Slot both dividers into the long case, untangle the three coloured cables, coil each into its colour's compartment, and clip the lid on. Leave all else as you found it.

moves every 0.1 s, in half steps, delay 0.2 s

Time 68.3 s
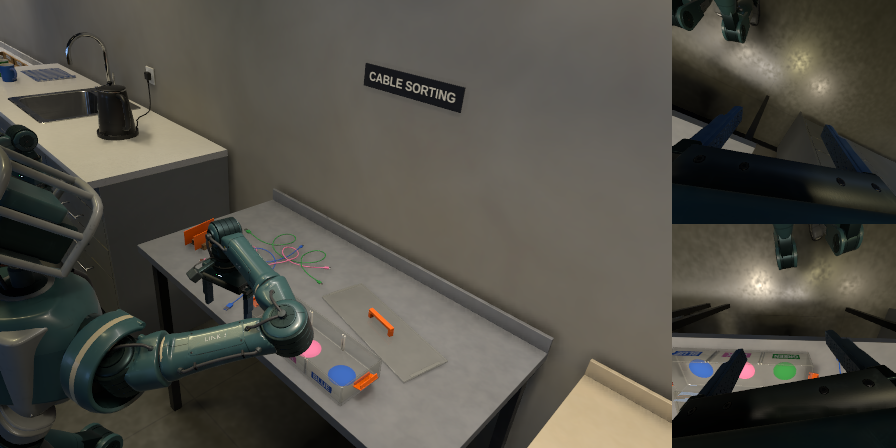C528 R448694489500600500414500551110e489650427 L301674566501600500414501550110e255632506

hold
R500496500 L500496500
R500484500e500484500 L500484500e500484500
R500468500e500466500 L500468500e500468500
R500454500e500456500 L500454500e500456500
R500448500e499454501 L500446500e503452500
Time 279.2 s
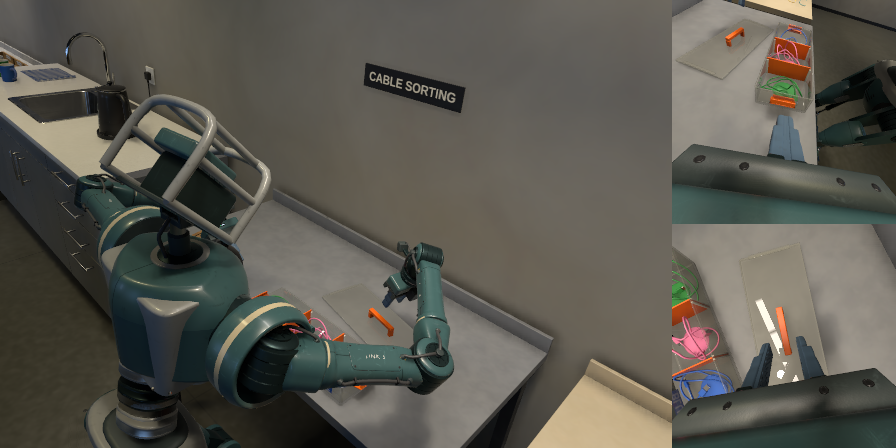C528 R552701516476590537584500554034e554666423 L445697549558555441429500430000e353645542

R492538509
R487562516
R484574521
R481576521
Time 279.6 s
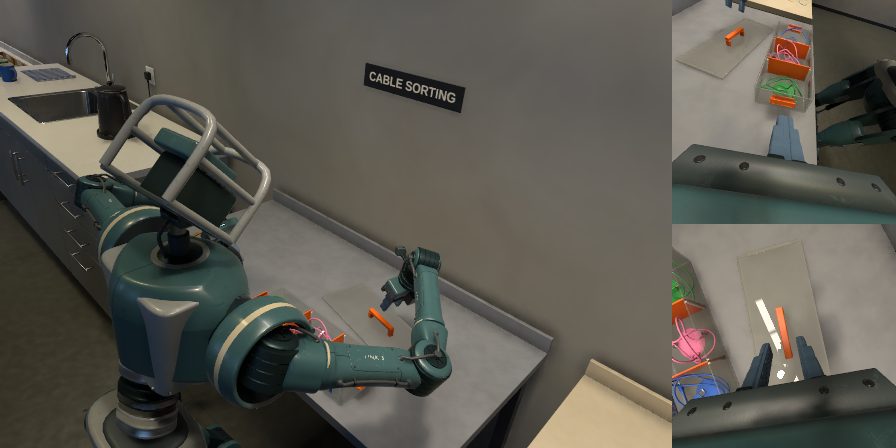C528 R551706517476590537584501554034e554667423 L445697549558555441429500430000e353645542

R485566520500502500500
R489550517
R490536513
R495516507
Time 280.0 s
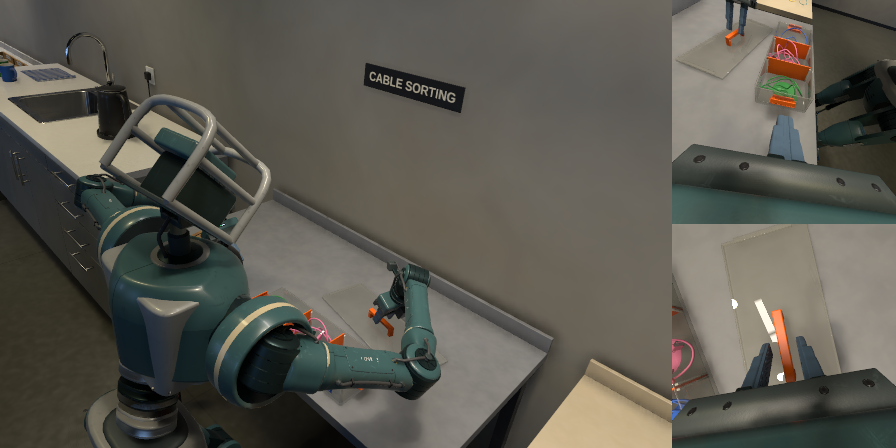C528 R547721521476590537585501553034e550673426 L445697549558555441429500430000e353645542

hold
R500500500
R500500500500500500466
hold
hold
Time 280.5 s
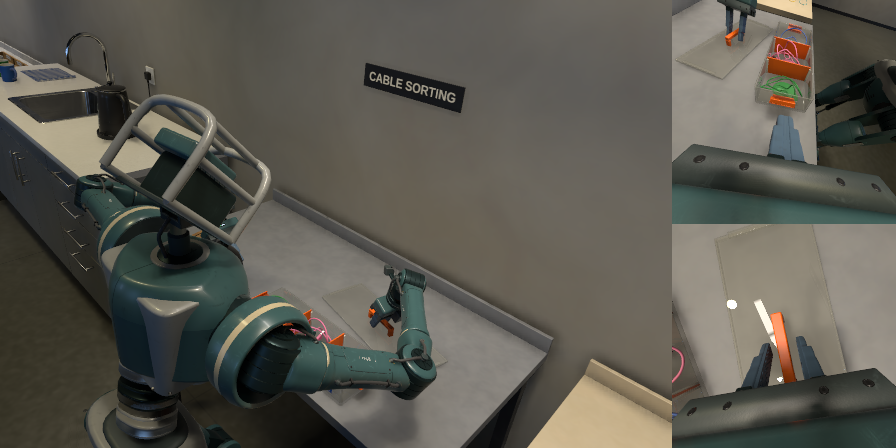C528 R546725522476590537585501553034e549675428 L445697549558555441429500430000e353645542

R500500500
hold
hold
hold
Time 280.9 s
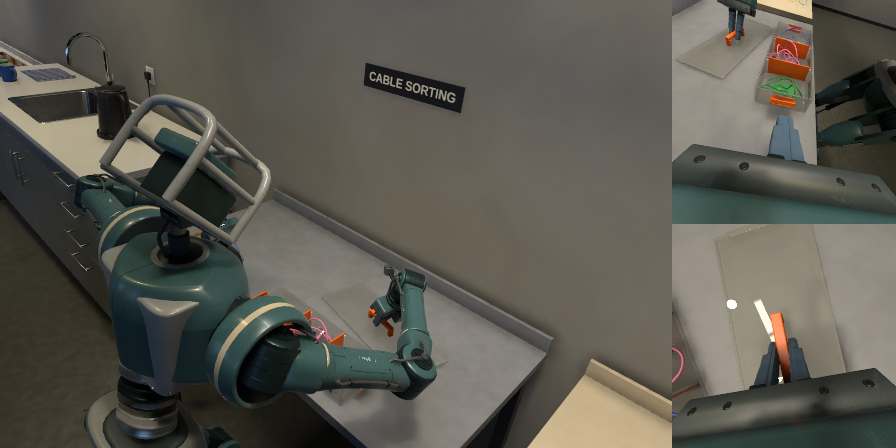C528 R546725522476590537585501553014e549675428 L445697549558555441429500430000e353645542

hold
R500478500
R500452500
R501420502
R499402498
R489402493500498500500
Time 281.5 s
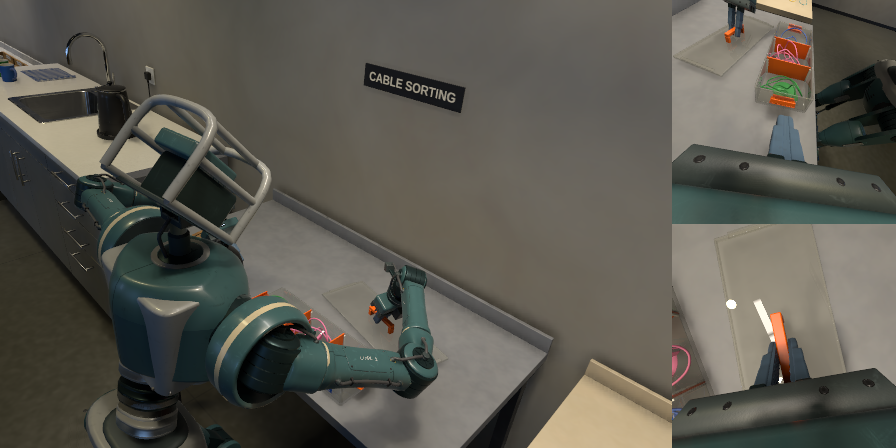C528 R546720522476590537585501553013e550673428 L446697549558555441429500430000e353645542

R473416486500496500500
R447444477500492500500
R422472466498490501500
R404490457497488503500
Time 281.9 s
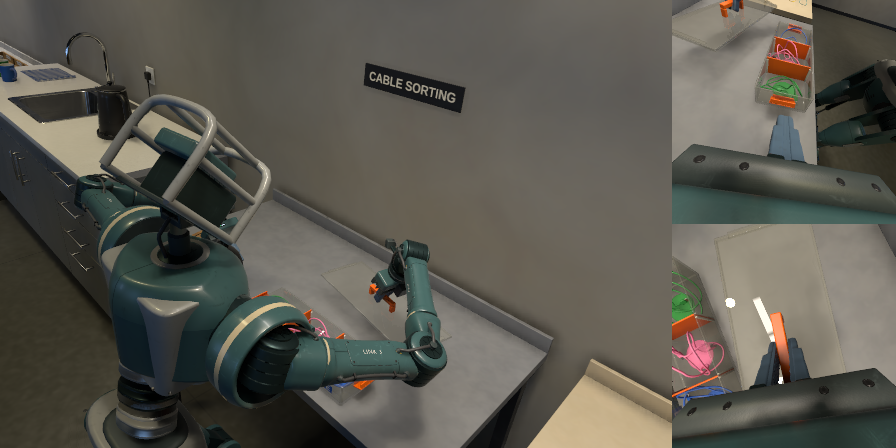C528 R544701521476590537584500554013e553666428 L445697549558555441429500430000e353645542

R398498453497488503500
R394500451497486503500
R394500451498486501500
R395502452498486501500
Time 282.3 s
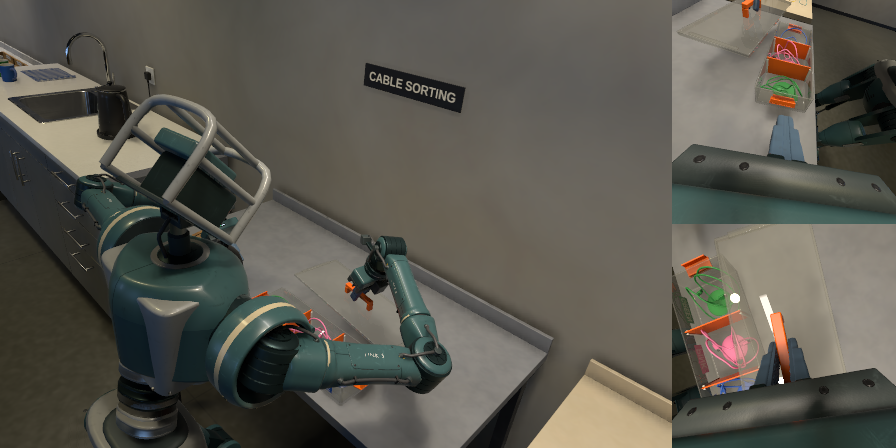C528 R525697513473590534580501560013e554667423 L445697549558555441429500430000e353645542

R400506456497488503500
R424518465497490503500
R450532477498492501500
R473540489
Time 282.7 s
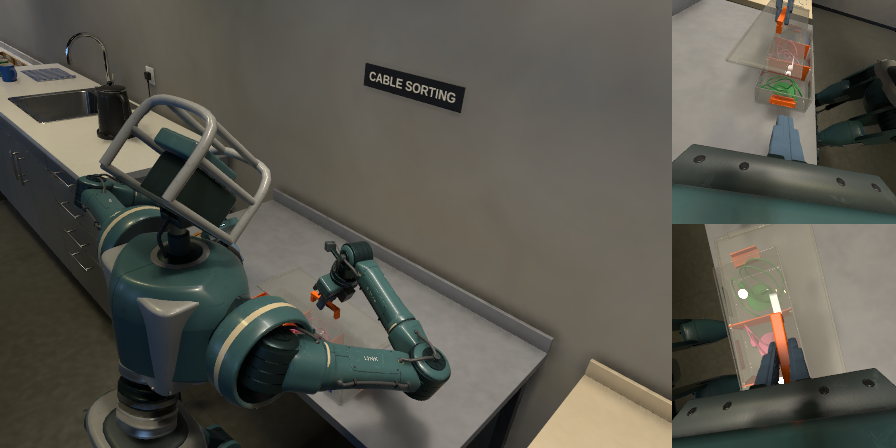C528 R503698503469590530574503568013e553669423 L445697549558555441429500430000e353645542

R489536496
R497522500
hold
hold
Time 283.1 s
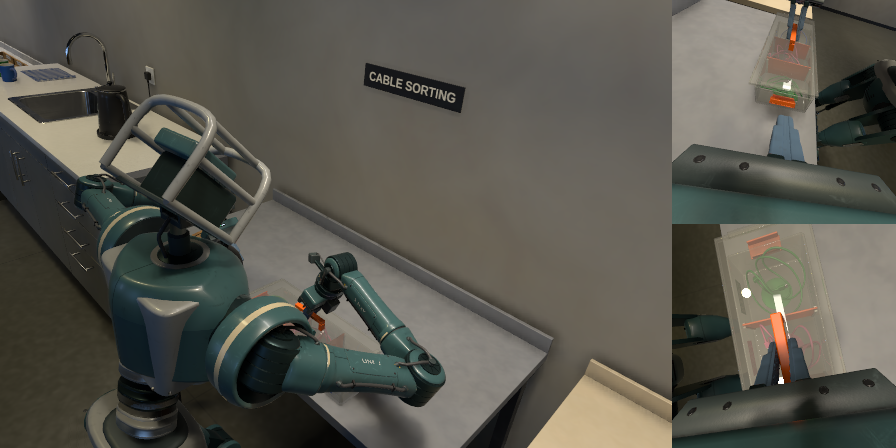C528 R496705499467590528571504570013e552674422 L445697549558555441429500430000e353645542

hold
R500502497
R500506497
R500510497
R500510500
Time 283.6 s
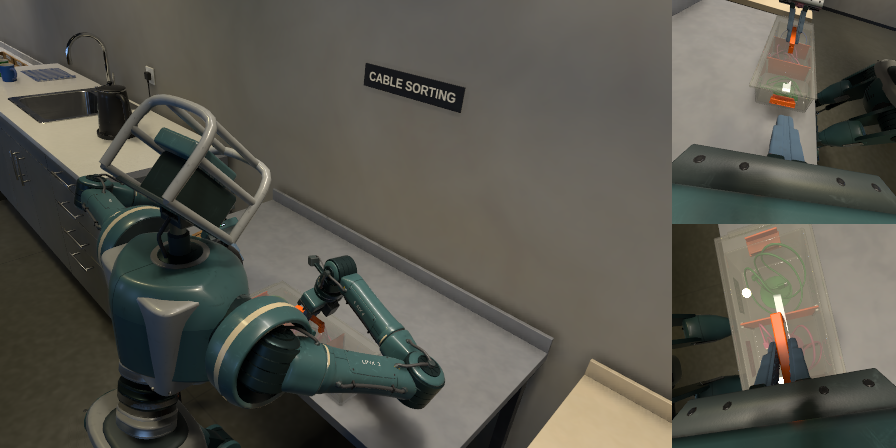C528 R496706499468590528571504570013e552674422 L445697549558555441429500430000e353645542

R500510500
hold
R500502500
hold
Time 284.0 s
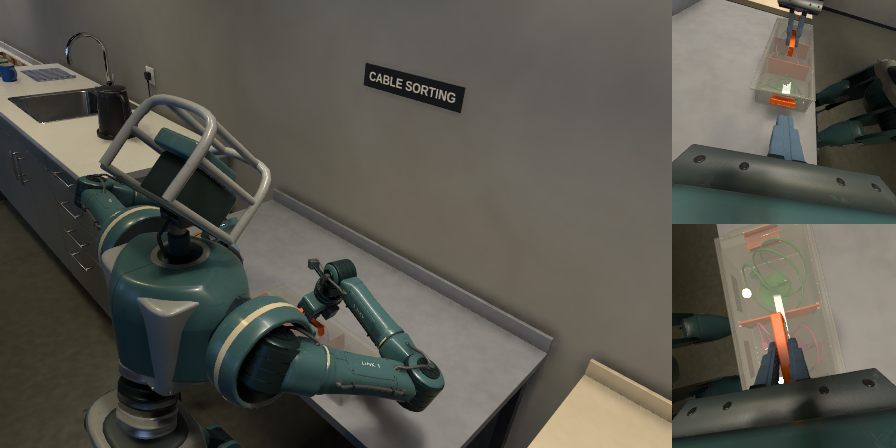C528 R496708499467590528571504570013e551675421 L445697549558555441429500430000e353645542

hold
R500500497
R501500494
R499500490
R499502490
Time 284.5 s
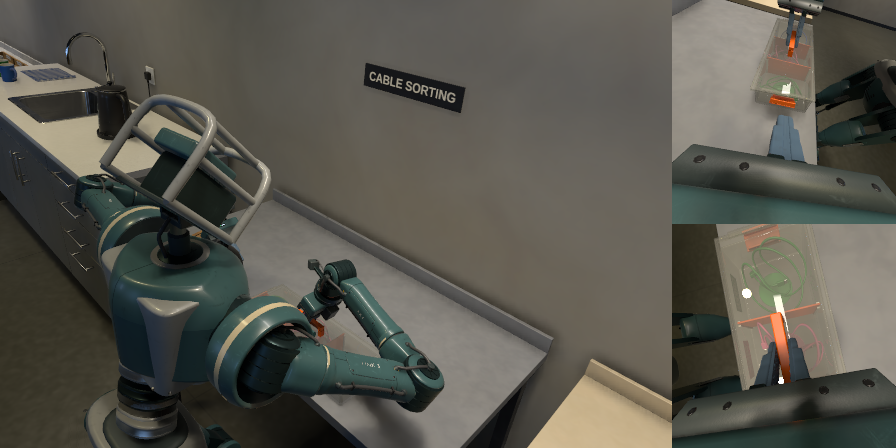C528 R496709499468590528571504570013e551675421 L445697549558555441429500430000e353645542

R501504492502500499500
R499504493503500497500
R498504494503500497500
R497504497
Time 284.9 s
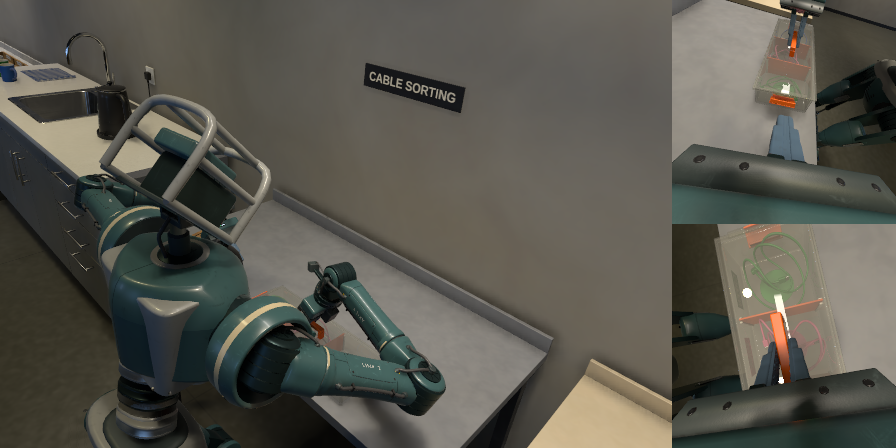C528 R496709497468590529571503570013e552676419 L445697549558555441429500430000e353645542

R499504498503500500500
hold
R500502500
hold
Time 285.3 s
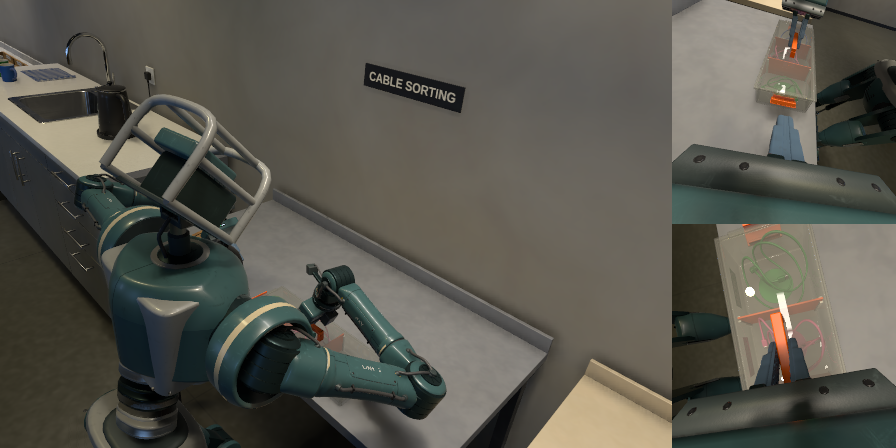C528 R496710497469590531572500570013e552676417 L445697549558555441429500430000e353645542

hold
hold
R500502500499500498520 L508512491
R502500499 L516524482
R508482494 L524536472
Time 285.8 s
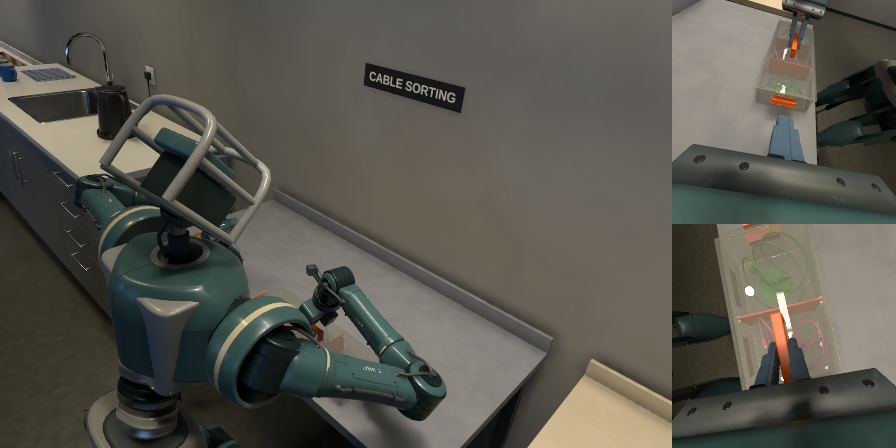C528 R496710497469590531572500570013e552677417 L446698549558555441429500430000e353645542

R516462484 L529540466
R528452471503500503500 L525536471
R541454458506500508500 L517524480
R556474445512498511500 L508512491
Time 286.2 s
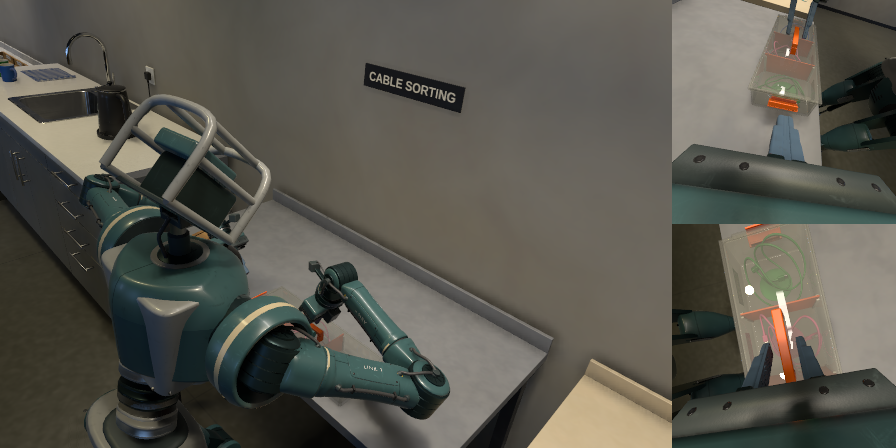C528 R498705494469590531572500570033e553674416 L451705543558555440429500430000e356646544

R565498435516498516466
R569512432517500517500
R572514430517500517500
R570514431517500517500
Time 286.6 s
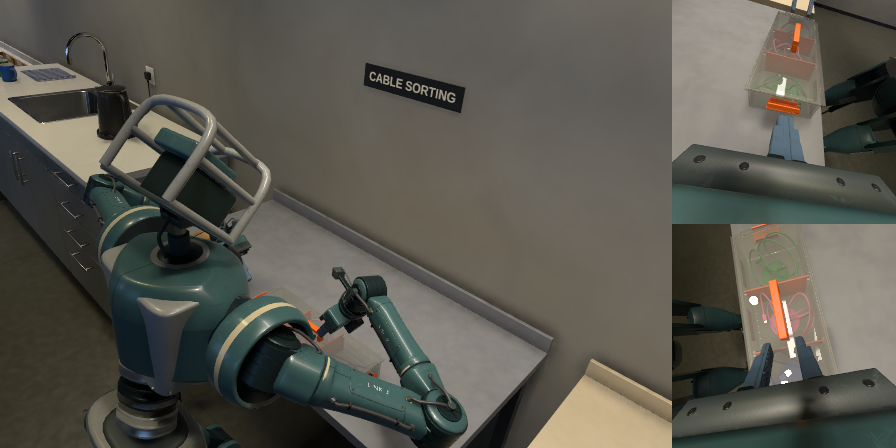C528 R510701482461583539571500570027e556671396 L452707541558555441429500430000e358646546

R571516433517500517500
R573516431520500517500
R572514430520500517500
R572512430517500517500
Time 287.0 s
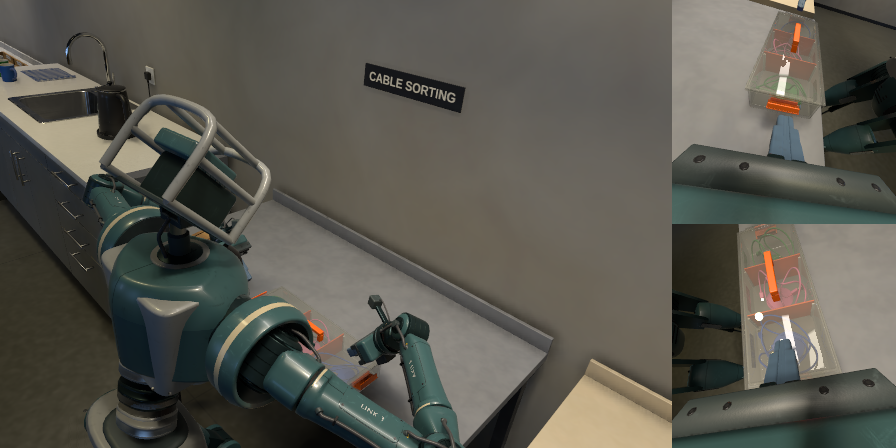C528 R525704468451572549571500570000e550665368 L452707541558555441429500430000e358646546

R565510438516498516500
R551508452515498511500
R534508466509500508500
R514504483
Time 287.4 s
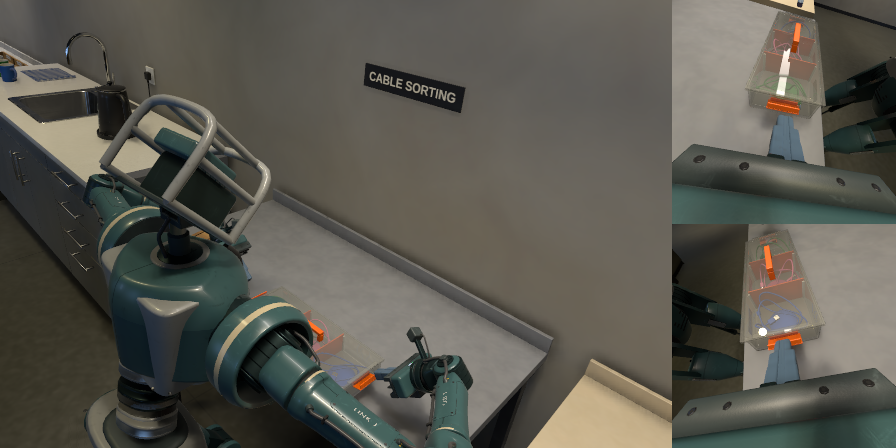C528 R540707454443559557571500570000e545657355 L452707541558555441429500430000e358646546

R505500493
R500500500500498500500
hold
hold
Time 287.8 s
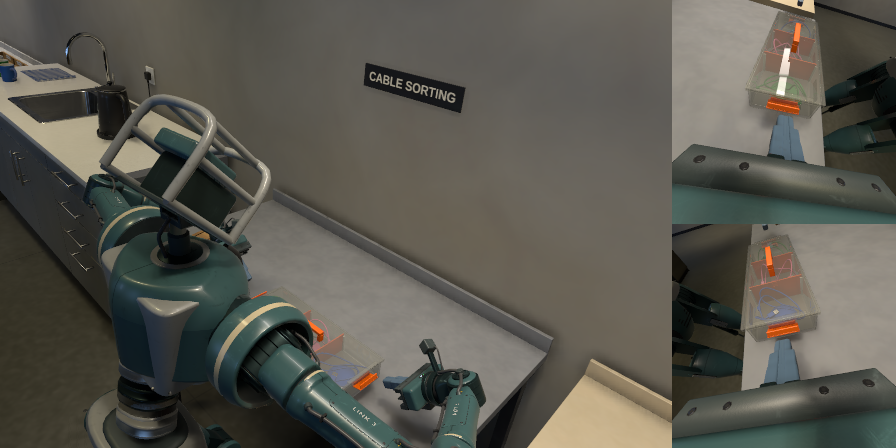C528 R543707450442556559571500570000e543655353 L452707541558555441429500430000e358646546

R497522503 L503522497
R494544505 L505546493e521502516
R492564509 L508564491
R489566512 L512562490
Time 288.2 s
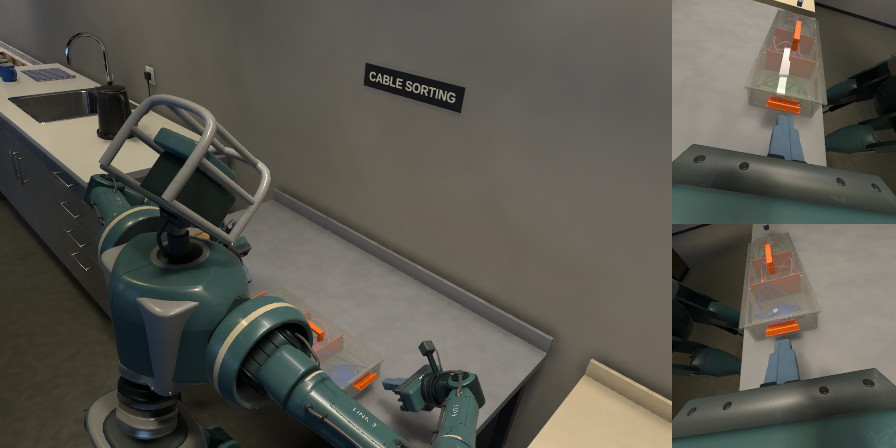C528 R542710451442556558571500571000e544656354 L453711541558555441429500430000e358646546

R478550521 L520548481
R473524527 L528524471
R472506529 L530506470
R476496525 L524494475
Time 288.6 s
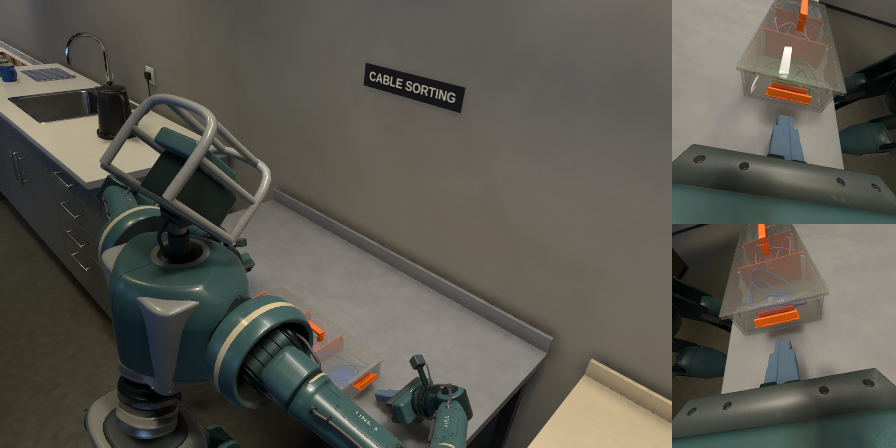C528 R539722454441556558571500571000e544663357 L456722537558555440429500430000e365648550

R486484514 L513484487
R495474504 L503474497
R500470500 L500470500
R497470503 L503470497
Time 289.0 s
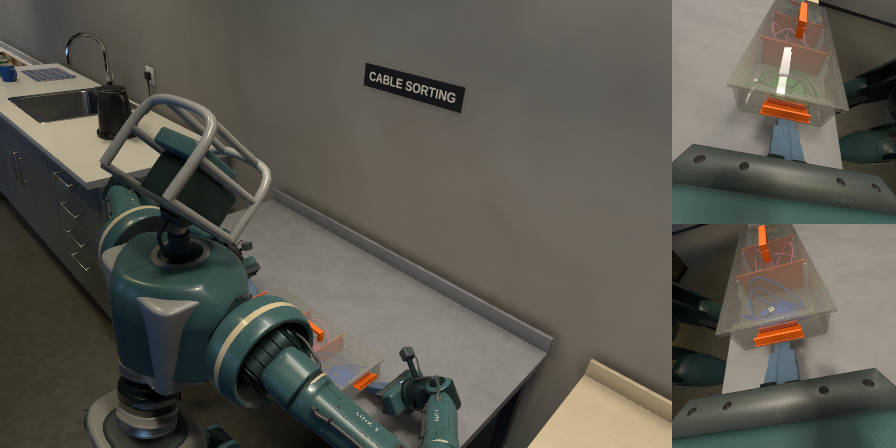C528 R535720458442556558571500571000e545666359 L460720533558555441429500430000e367648551

R494474505 L508474494
R489478509 L509480489
R486486514 L513486484
R481492518 L517492480
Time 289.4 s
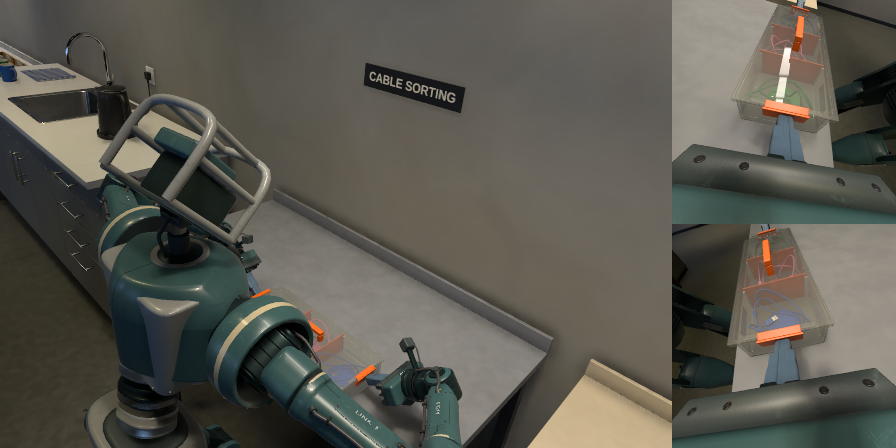C528 R534714459442557558571500571000e545663358 L461714533558556441429500430000e365647550

R479496518 L517494480
R479498515 L513498481
hold
L512500480
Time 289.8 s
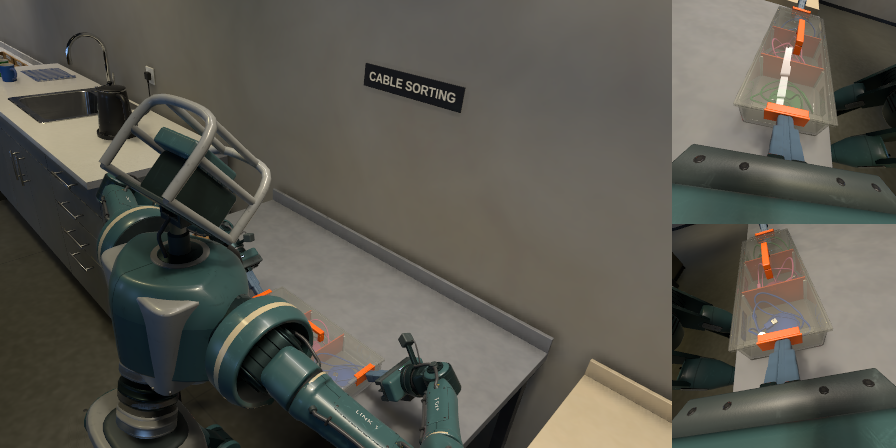C528 R534713460443558558571500570000e545662358 L462713533558557442429500429000e365646550

R482500513 L510498481
R493496501 L498494494
R510488484 L483488511
R535472463 L464472535
R551450449501500502540 L450452552499500498540
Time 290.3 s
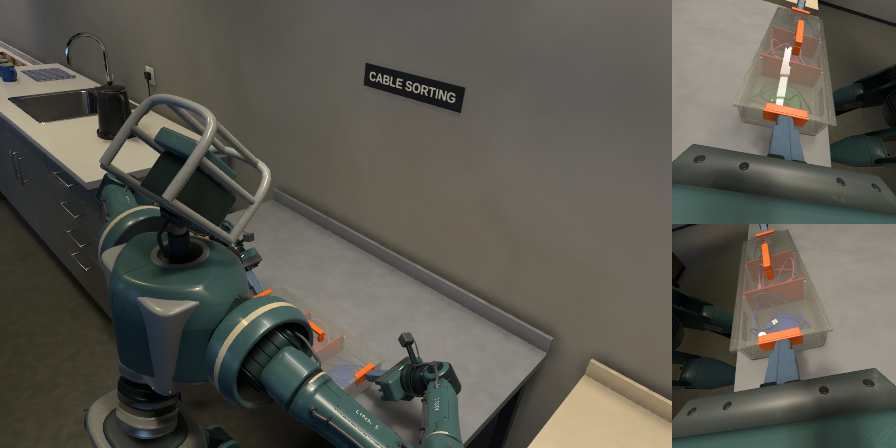C528 R534712460442557558571500570000e545662358 L461712532558556441429500430000e364646550

R547426450500500500540 L451428551500500500540
R541410458500500500540 L459412542500500500540
R533406465500500500540 L464408535500500500540
R530416470500500500540 L468416530500502500540
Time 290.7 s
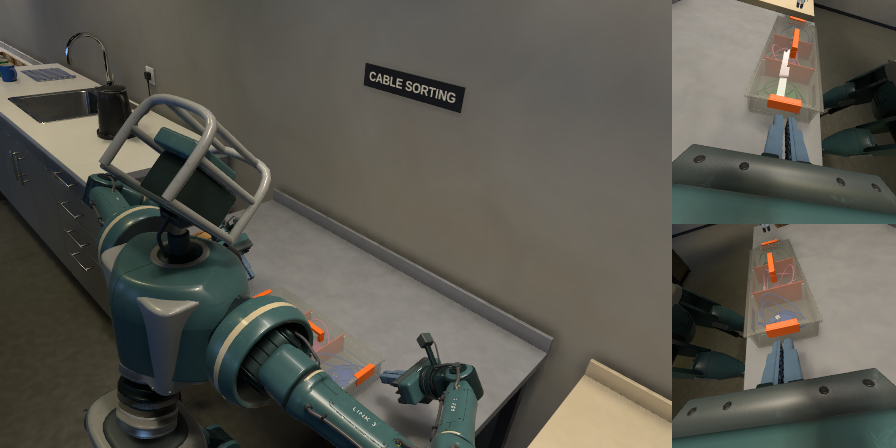C528 R542703451442556559571500571007e543653353 L453703541559555441429500430010e356645545

R523434478500500500540 L478434524500502500540
R514458486501500502540 L487458516500500500540
R506480492501500502537 L494480508498500501534
hold
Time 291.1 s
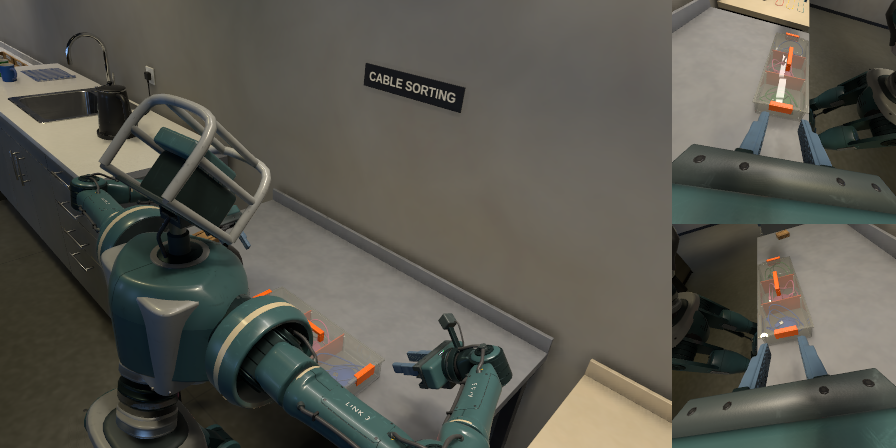C528 R549685444442557559571500570043e541645349 L446685547558556441429500430046e351645540

R500500500
hold
hold
R500500500
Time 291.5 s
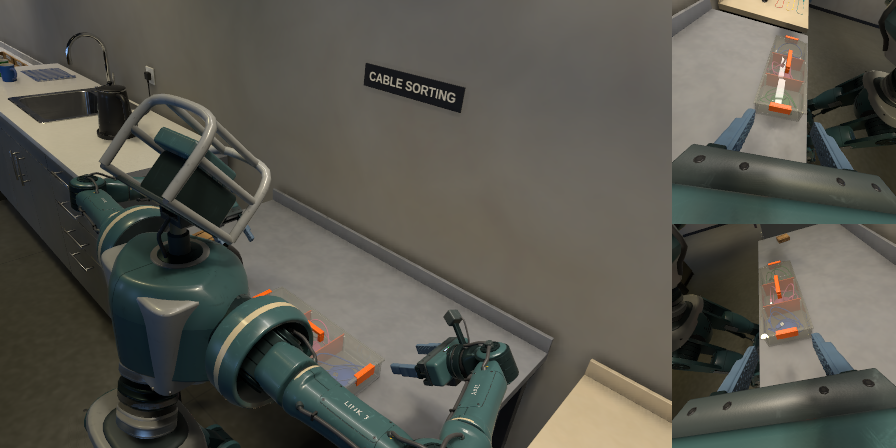C528 R550682443442556559571500570079e540644349 L445683549558556440429500430080e351645540

hold
hold
hold
hold
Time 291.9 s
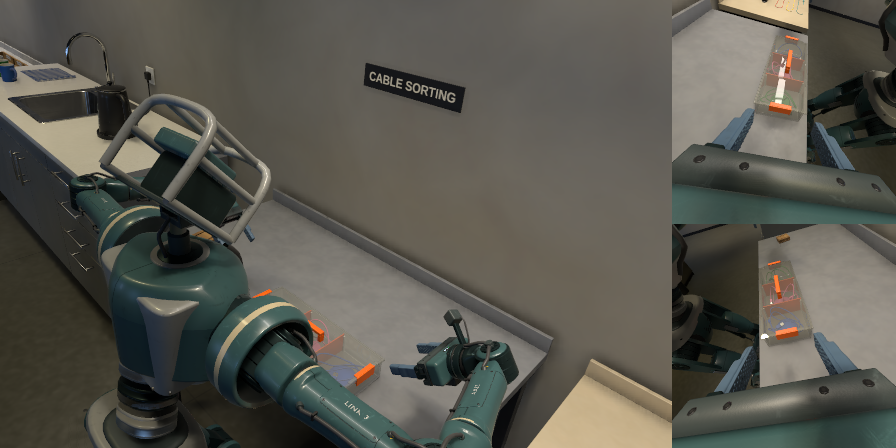C528 R550682443442556559571500570080e541644349 L445683549558556440429500430080e351645540

hold
hold
hold
hold
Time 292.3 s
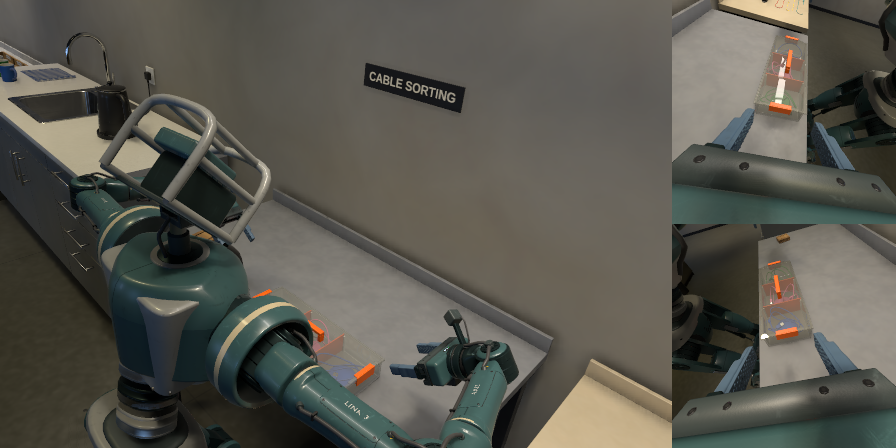C528 R550682443442556559571500570080e541644349 L445683548558556440429500430080e351645540

done
